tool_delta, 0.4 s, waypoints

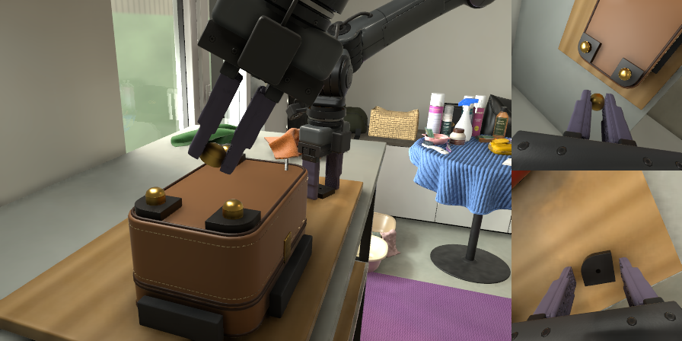R 127 286 738, 0 100 0, 69 0 72, 61. L -32 97 341, -46 88 9, 89 46 -2, 19. Base. Camera 319, 0 33 95, 100 0 0

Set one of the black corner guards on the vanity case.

R500500500500500500469 L500500500500500500491 B500500500
